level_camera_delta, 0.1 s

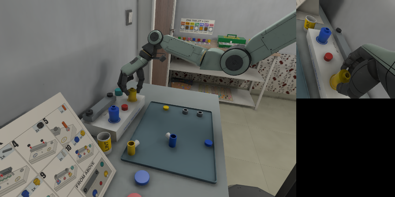R -63 384 764, -1 100 0, -93 -1 -37, 34, tips 20 28 149, 31 81 150, 7 80 149, -13 51 68. Base. Camera 1291, 2 49 87, 100 -4 0

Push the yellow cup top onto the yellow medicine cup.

R500501500500498499501t500500500i500501500m500501500r500500501 B500500500
